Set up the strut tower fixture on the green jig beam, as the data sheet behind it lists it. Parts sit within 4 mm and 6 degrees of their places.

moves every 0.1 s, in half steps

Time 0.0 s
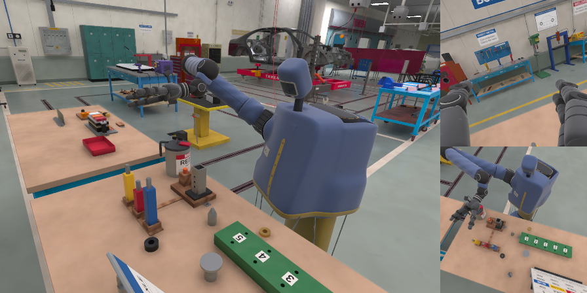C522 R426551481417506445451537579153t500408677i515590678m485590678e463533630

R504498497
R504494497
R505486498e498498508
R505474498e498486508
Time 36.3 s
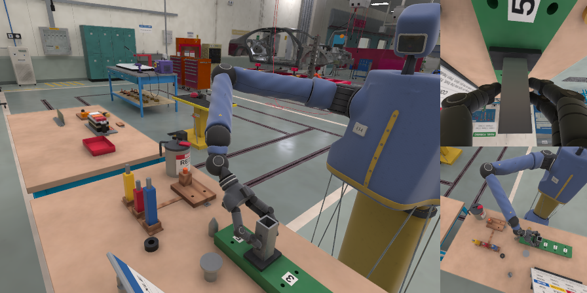C522 R541634394555562445572497569047t500466676i515535678m485535678e510537546

Ri500504500m500504500
Ri500502500m500502500
hold
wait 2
R496492507
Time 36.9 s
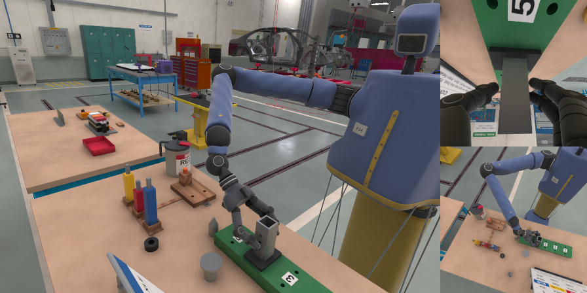C522 R541634394555562445572497569056t500460676i515539678m485539678e510537546

R487486515
R477474524
R468462532
R457454540501498503500
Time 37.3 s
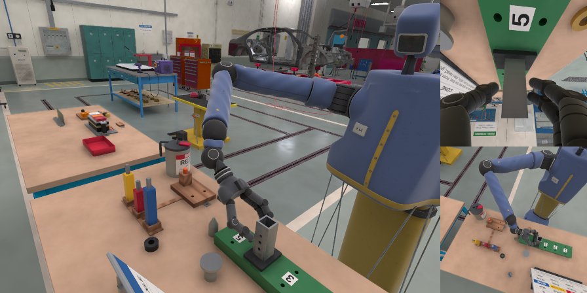C522 R535629400555562444573497569056t500460676i515539678m485539678e512534552

R448456544503492506500
R437466543505482512500e510440490
R431478541507474516500e512426463
R428488538508472518500e513422448
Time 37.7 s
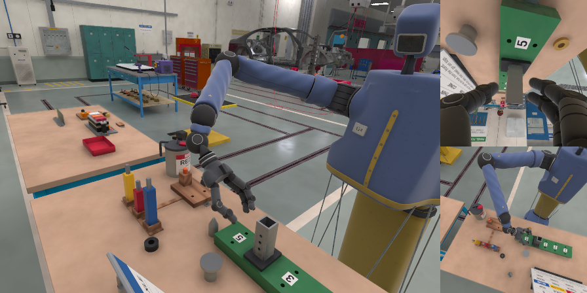C522 R521622410556568452564501577056t500460676i515539678m485539678e514521552

R427490537507472520500e515424437
R426492538507470520500e517428434
R426492541506470522500e513450432
R427494539508472523500e509472436
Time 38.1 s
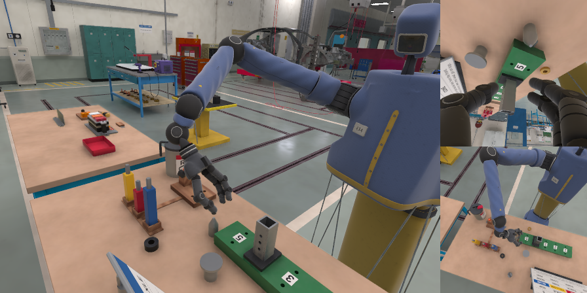C522 R504621419554578467546506589056t500460676i515539678m485539678e517507541

R427496537509472521500e506482432
R428498538509470521500e505488427
R428496538509470521500e506492425
R432498535509472521500e507494426
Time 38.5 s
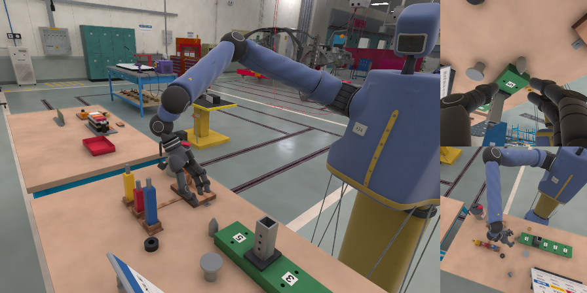C522 R487621429547586482525507597056t500460676i515539678m485539678e519504529

R436498533507474520500e507496430
R445498529506476517500e505500438
R457498524507480513500e504506445
R470498517506486510500e501510457
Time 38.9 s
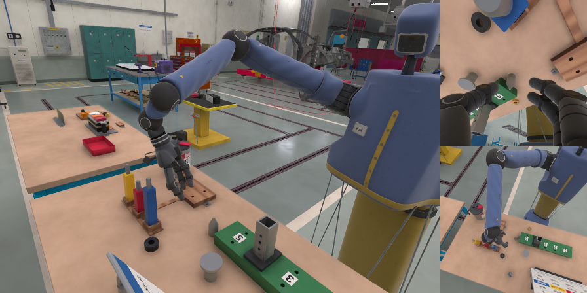C522 R474621436539592492508505600056t500460676i515539678m485539678e520503520

R481498510504490509500e501510470
R493500505
hold
hold
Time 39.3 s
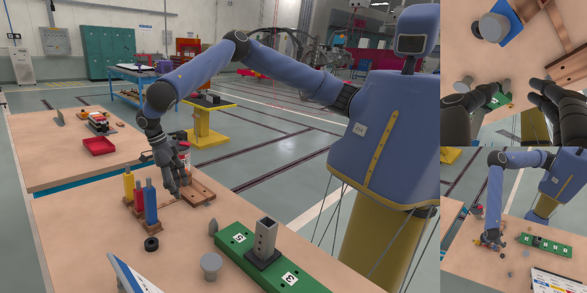C522 R471621438536593495503504600056t500460676i515539678m485539678e520503518

hold
hold
B499500500
B493498500
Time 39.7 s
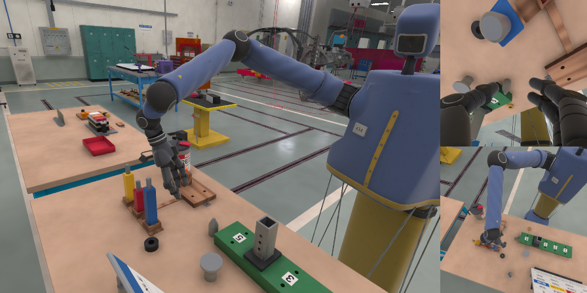C522 R471621437535593495503504600056t500460676i515539678m485539678e520503517

B482494500
B469490500
B458487500
B449485500
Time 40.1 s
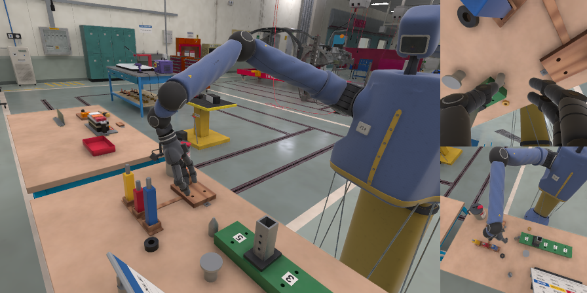C522 R481621446536593496503504600056t500460676i515539678m485539678e530502527

B444483500
B442482500
B444483500
B448484499
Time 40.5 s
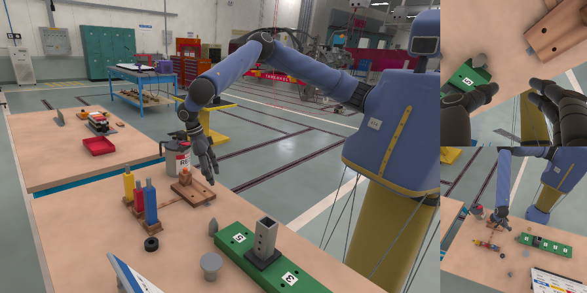C522 R502621463535593495503504600056t500460676i515539678m485539678e550503542

B455486499
B467490500
B478493500
hold
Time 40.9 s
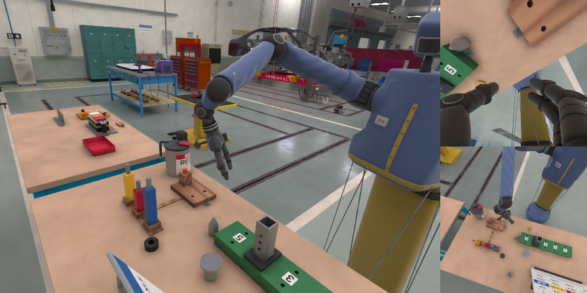C522 R514621473535593495503504600056t500460676i515539678m485539678e563504551

hold
hold
hold
hold
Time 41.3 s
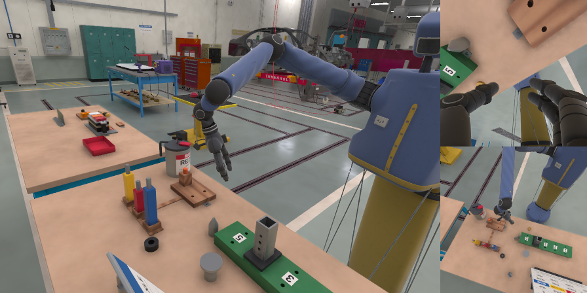C522 R513622472536593496503503600056t500460676i515539678m485539678e563503552

hold
hold
hold
hold
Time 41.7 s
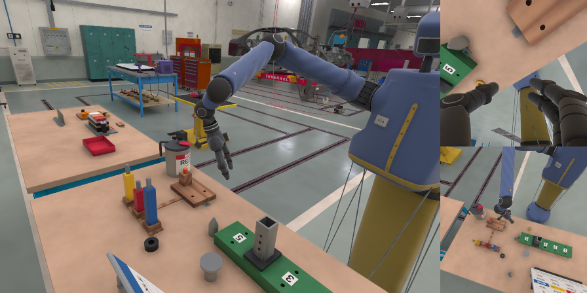C522 R514621473535593495503504600056t500460676i515539678m485539678e563503553

R491494504501496503500e498512487
R479488513502492505500e496516482
R465486522502490508500
R452486528503486511500
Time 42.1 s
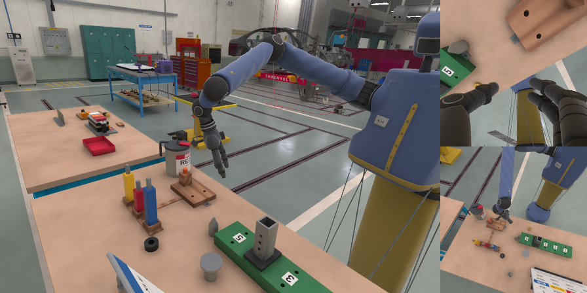C522 R508620476532595498499503600056t500460676i515539678m485539678e563504551

R439482535505482512500
R429480540506478515500
R424482542505478516500
R419484546506476517500e500524459
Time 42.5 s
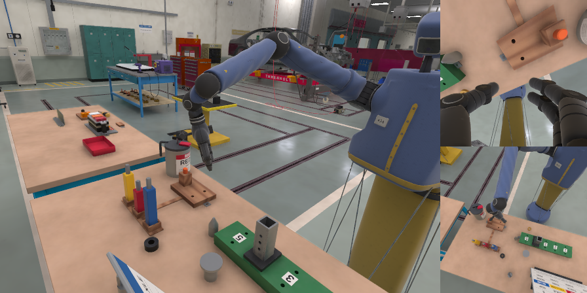C522 R492617485523597505483499599056t500460676i515539678m485539678e566500543

R420488549506476517500e491542472
R421498550506476517500e487548481
R428514547506478517500e486548488
R440528542506480517500e484544496
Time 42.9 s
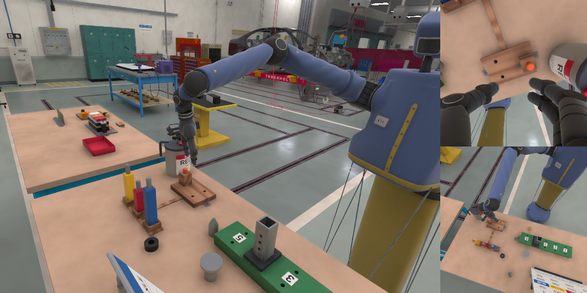C522 R474617496510599511467493594056t500460676i515539678m485539678e564507541

R462540531506482515500e486536508
R482544520503486511500
R496538511502490508500
R503526504501492507500e488526514
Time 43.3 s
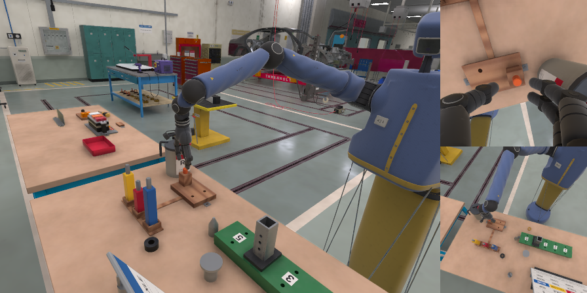C522 R467626501501599514457487589056t500460676i515539678m485539678e561511545

R504512500
hold
hold
hold
hold
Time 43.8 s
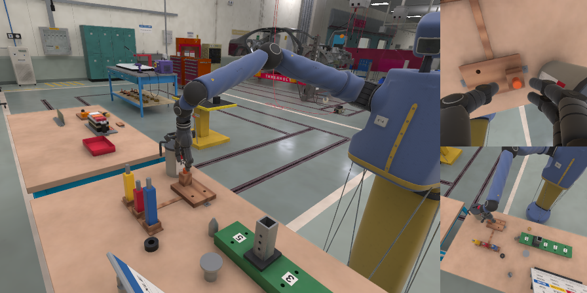C522 R467628501499599514456487589056t500460676i515539678m485539678e561512547

R504496500
R505496503
hold
hold
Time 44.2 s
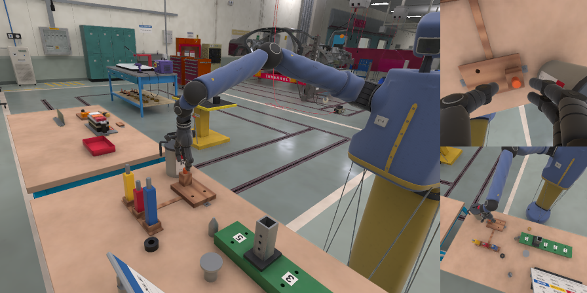C522 R467628502499599514456487589056t500460676i515539678m485539678e561512548

R504498500502500501500
hold
Rt500504500i500496500m500496500
R503506502t500505500i500495500m500495500
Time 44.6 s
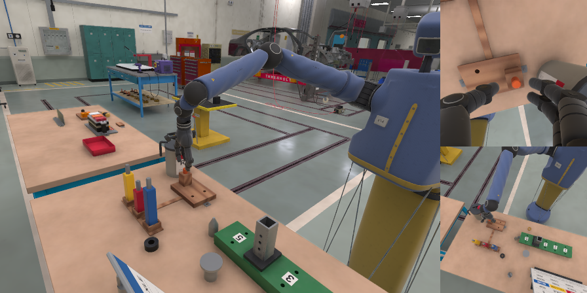C522 R467628502498599515456486589053t500462676i515537678m485537678e561512548

R506518506m500495500
R507530508t500505500i500495500m500495500
R504534509t500505500i500495500m500495500e487542502
R503528506t500505500i500495500m500495500e486546504
